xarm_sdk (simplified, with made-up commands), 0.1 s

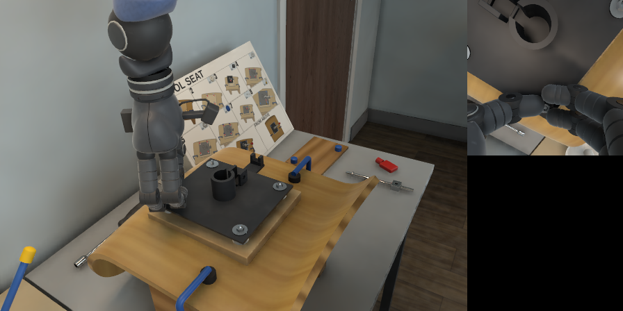R 572 -620 234, 0 0 -100, 34 94 0, 0, tips 0 -12 159, 15 5 158, -15 12 162. Base. Camera 601 -107 625, -21 -81 -54, -95 29 -7
arm.set_servo_cartesian([571.6, -619.5, 233.9, 179.9, -0.3, 160.1])
arm.set_gripper_position(0)
arm.move_thumb(0.0, -12.3, 158.8)
arm.move_index(15.2, 5.4, 158.0)
arm.move_middle(-15.2, 12.4, 161.6)
base.move(0.0, 0.0, 0.0)

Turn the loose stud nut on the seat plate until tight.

arm.set_servo_cartesian([572.9, -617.5, 233.2, 179.9, -0.4, 135.6])
arm.set_gripper_position(1)
arm.move_thumb(0.0, -7.2, 155.6)
arm.move_index(15.2, 6.1, 158.1)
arm.move_middle(-15.2, 4.8, 157.8)
